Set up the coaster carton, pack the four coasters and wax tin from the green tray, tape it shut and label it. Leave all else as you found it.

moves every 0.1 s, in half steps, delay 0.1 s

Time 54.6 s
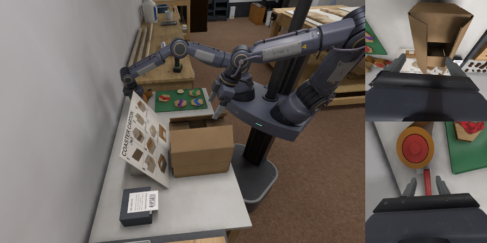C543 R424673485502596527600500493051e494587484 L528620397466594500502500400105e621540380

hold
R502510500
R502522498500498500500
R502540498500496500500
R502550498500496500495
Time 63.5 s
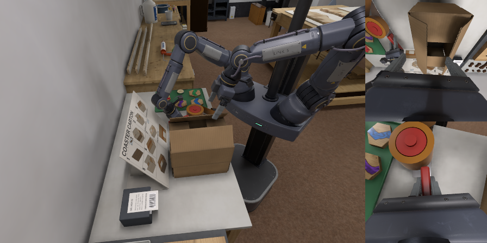C543 R498682452553581526544500410022e504572467 L528620397466594500502500400105e621540380

R502396498480490502500
R502392498472486503500
R501388496468484504500
R501390496466484504500
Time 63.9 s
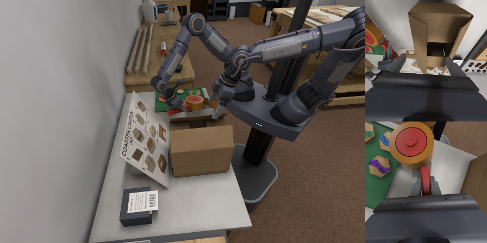C543 R498660451549586517551488415022e514556478 L528620397466594500502500400105e621540380

R501386494464484505500
R501388494464484505500
R501394494466484504500
R503420495476488502500
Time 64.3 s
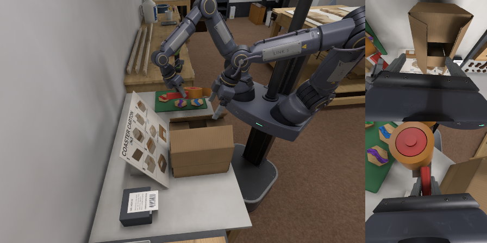C543 R498636450543590498562468428022e527544492 L528620397466594500502500400105e621540380

R504446497484492501500
R502474500
hold
R502496500502500500500
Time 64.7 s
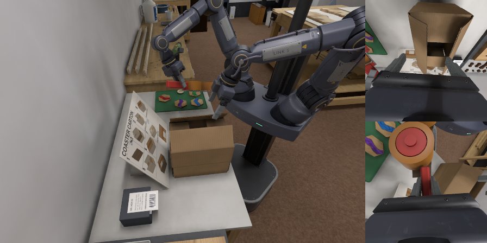C543 R498624449542590488567460437022e533541497 L528620397466594500502500400105e621540380

hold
hold
B501504497
R504498501502500498500 B502512491
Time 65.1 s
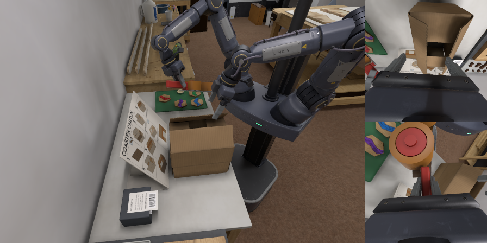C543 R497624449541590488567461437022e533541497 L528620397466594500502500400105e621540380

B504521484
B505528479
B507536473
B509543467
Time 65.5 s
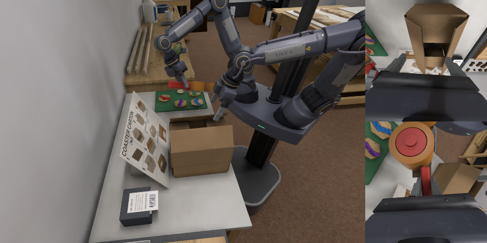C543 R502624448541590486564460435022e539541494 L530620394466594501498500400105e622540373

R502496500 B511550462
B512554459
B513560454
B514563451
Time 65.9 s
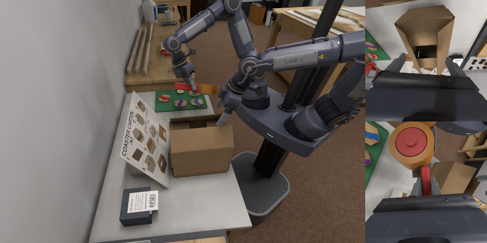C543 R511624442540590482557460428022e554541483 L534620386467594505487500401105e622540354

B514565449
B515567449
B515568448
B515567448
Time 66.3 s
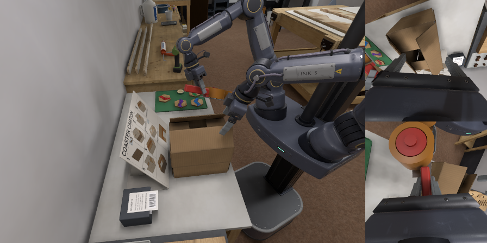C543 R524624433536590476545460420022e572541467 L537620374468594510471500404105e620540329

B515566449
B515565450
B513560454
B512557457
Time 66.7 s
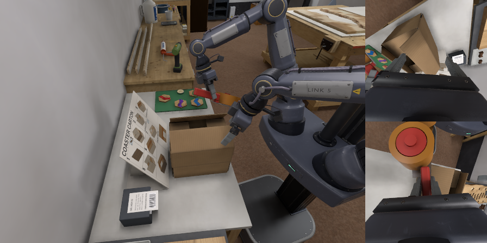C543 R534624422532590470532460414022e587541449 L538620361470594515457500410105e613540305

B511550462
B509544466
B507537471
B506530477
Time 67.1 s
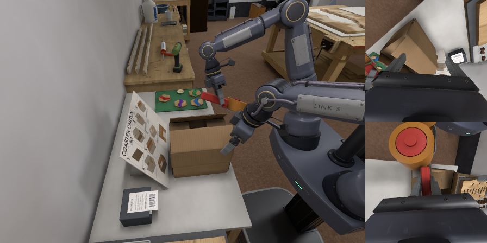C543 R541624412528590467521461411022e597541432 L538620351472594519446501416105e606540286

B505522483
B503514490
hold
hold
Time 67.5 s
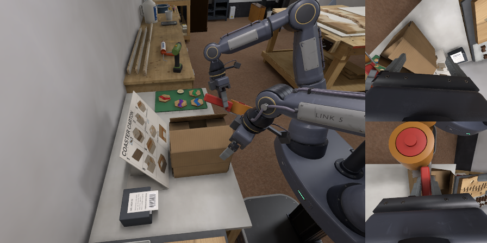C543 R544624407526590465516461410022e601541425 L537620347473594520442501419105e601540278

hold
hold
hold
R486486492497492507500 L499500514500496502500
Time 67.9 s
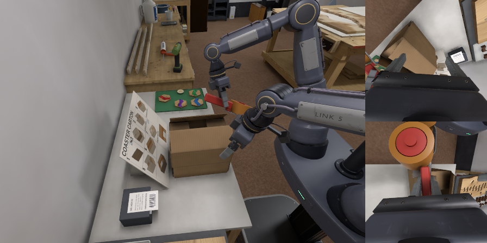C543 R544624408526590465516460410022e601541425 L537620347473594520442500419105e601540278

R467474486491482518500 L497500539500490502500
R442458474486470531500 L491502571501482504500
R422446466480458543500 L487504594503476504500
R411440462476454547500 L485504605503474506500
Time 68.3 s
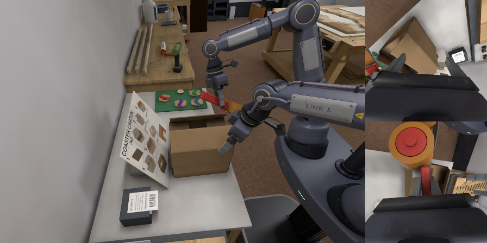C543 R536620405518591463534459416022e600541425 L536620356470594518448500414105e598541285

R411438462476454547500 L484506607503472506500
R411436460477454549500 L486510607503472506500
R413436457477454551500 L488516596501476506500
R412434456475454552500 L492534565501484506500
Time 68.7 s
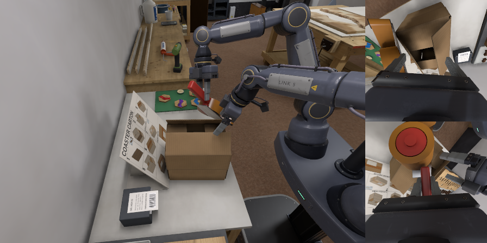C543 R517607397501587450574466443022e594545426 L532622379464592513467500406105e592545307

R410434456474454554500 L498554531503492504490
R412434456474452554500 L500560508502496502500
R419436458477454549500 L502556500500500500475
R424448462477456549500 L504548497
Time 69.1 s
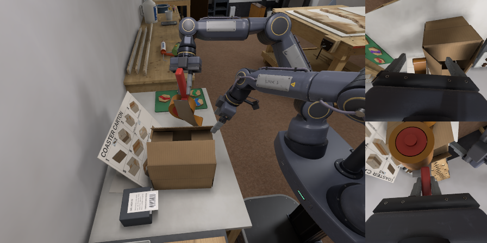C543 R497593388491574433597492479022e581553427 L531632389461591510475500403105e590551319

R430470464478462545500 L504538497502500500473
R452510474484472532500 L504528499e489512504
R479552484489484518500 L504524497500500502495e489512504
R494574491 L504518497e493508505
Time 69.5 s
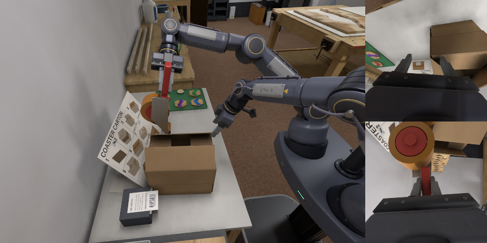C543 R482589381492561421597522507021e564569422 L531642389461592510475501403075e588553321

R501582496 L502510498
R503568495498500498500 L502506498
R507538497
R507516495
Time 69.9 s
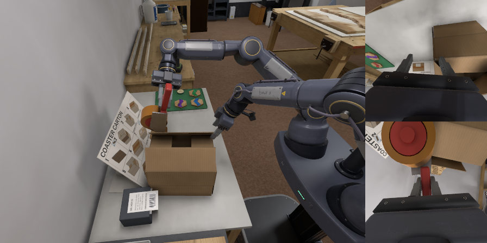C543 R481605381492559420596525509021e564572427 L531645389460591510475500403069e587554322

R506502497
hold
hold
hold
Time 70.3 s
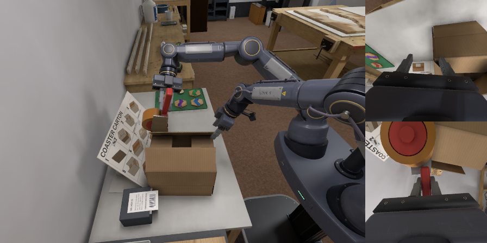C543 R481607380492559420596525509022e564572428 L531645389460591510475500403069e587554322

hold
L502498498
L501496496
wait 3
R505496507 L506488501
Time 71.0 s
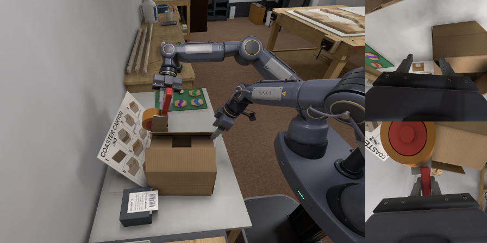C543 R481607380492559420596525509022e564572428 L531645389460591510475500403069e587554322

R510498522 L513476502
R515500548502502500500 L515462503
R523508569508504499500 L517452503
R534532581524512487500 L516438499
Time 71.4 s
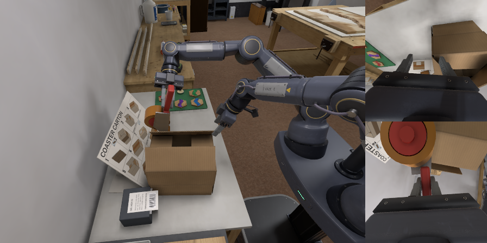C543 R483608388492560420597524508022e566572430 L533639389460591510475500403069e589552321

R546556583538522476500 L513430493
R554568583549528470500 L500422480
R557574585555532465500 L486424470502500498495
R554576581556532465500 L470436461507498493500
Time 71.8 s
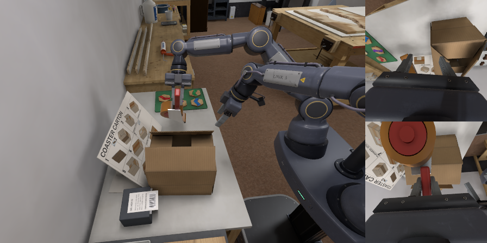C543 R493621406494582443600503495022e573564433 L534623387460591511475500403069e593547316

R551580578555532469500 L458452459514498487490
R547586575558534473500 L446466461521496482500
R542592569560536474500 L440478462525496479490
R529598558559536481500 L436498465526496477500
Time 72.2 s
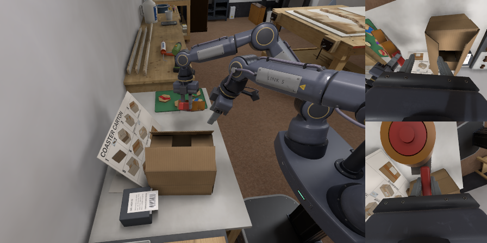C543 R504640424506598481594488467022e575559428 L523614379471593521478515404053e589547306

R521606549561536487500 L431510466530494474496
R516610542559536489500 L429518467531494472500
R510604533551530492500 L431518470532496474495
R506592521536520495500 L438514475530496476500
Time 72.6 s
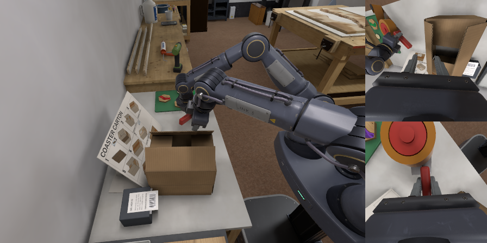C543 R508664434517596520580498440022e566564418 L507616372488591541487539409040e576558298

R504578509522510498500 L449510477525494479494
R503558504512504500500 L460508481519496484500
R502534500 L471506485514498489500
R504512499 L486504490507498493500
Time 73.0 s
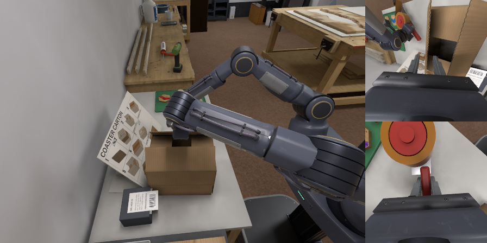C543 R508680437520593531575506434022e557574412 L496619368500583555497555417034e565572296

R504502497
hold
L504498497500500502500
R502494498504500497500 L504498497
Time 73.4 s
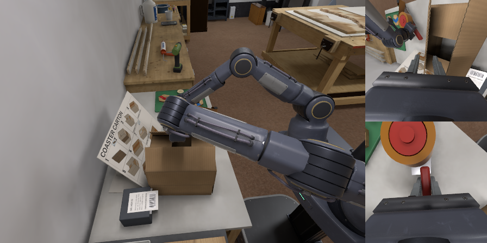C543 R508682437520593531575506434022e556576412 L495619367502582557499557418034e564576297

hold
hold
R504500501 L503506506
R506508501504500497500 L505514513
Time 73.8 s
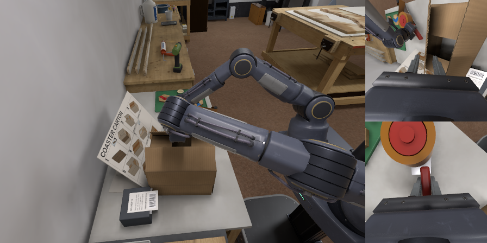C543 R508682437520593531575506434022e556576411 L495619367501582557498557418034e564576297

R507518503503502493500 L504528522502498500500
R507522503501502494500 L506536529502496500496
R506520501501500496500 L504538530
R506516499 L505534526
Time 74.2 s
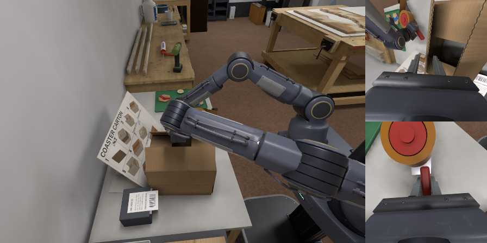C543 R509687437524592531575503434022e554580412 L495626373501582558500558418034e563578299

R504510499 L503526518500500500506
R502502500 L504514509
L505506503
hold
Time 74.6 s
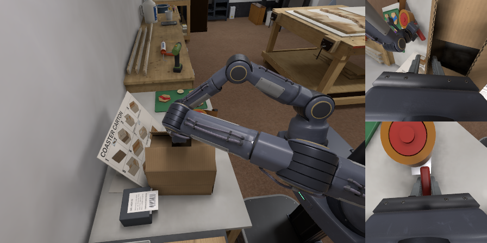C543 R509689438525592531575502434022e553582412 L495631377501582558500558418030e562581302

hold
R502504500498500502523 L502498498502500502470
hold
L502498498500500500500
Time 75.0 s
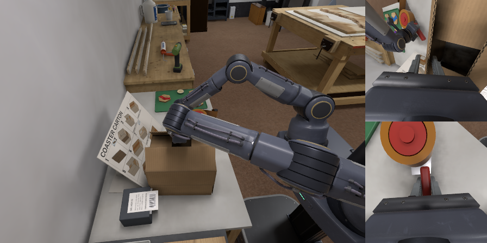C543 R509689438524592530575502434022e553582412 L495632377500581558500558419028e562581301

hold
hold
hold
hold
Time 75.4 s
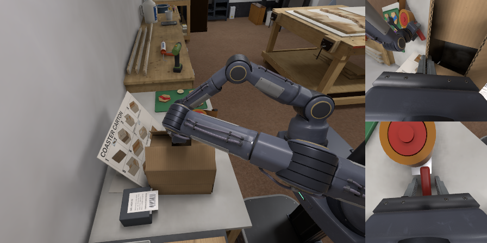C543 R509690438524592530575502434045e553582412 L495632377500582558500558418003e562581302

hold
R502496498505500495500 L512496500
R502494498510498490495 L523496504
R502494500517498483500 L534496508e506484480
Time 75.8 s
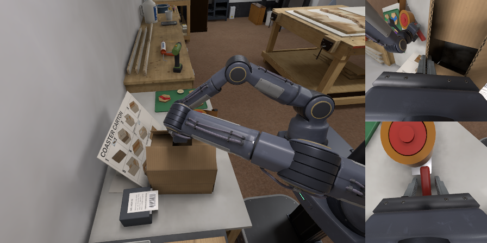C543 R509690437526591533575502434045e552583411 L496632377500582558500558418003e562580301

R504492501522498477500 L543496512
R502492500519498480505 L550494515500496500500
R502494500514498487460 L556494516500494500500
L558496516500492500500
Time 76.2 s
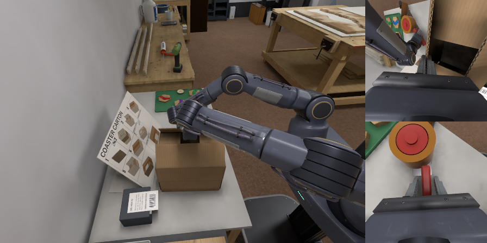C543 R509688438538581545576500435040e549591405 L505631381499582558501558418003e565574297

L553498512500492500500
L543496510500492500500
R502498500500500500500 L530494507500494500527
L517486495
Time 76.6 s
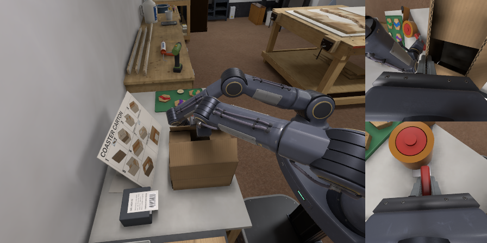C543 R509688438539580546577500436022e548592404 L515631383496582557506558418003e570566294

L509476482500500500540
R502498498 L508460466496502503540
L515450452491504508540
L531454439477510517540
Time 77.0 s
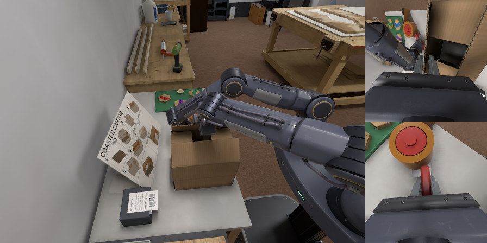C543 R509688438539580546576500435022e548592404 L517625379495583556505556417021e573561291

L542466431464514525540
L548472432459516528538
L547476434457516529540
L547478436457516529538
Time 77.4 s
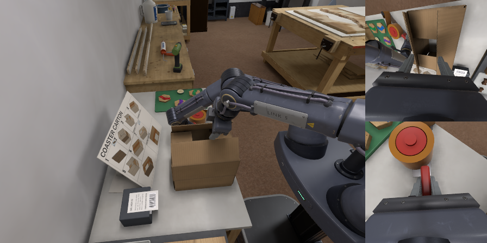C543 R509688438539580546576500436022e548593404 L526617364483592534488533406069e586549288

L543478439458516526528
L534482453467512520500
L521488472478508512500
L511494484
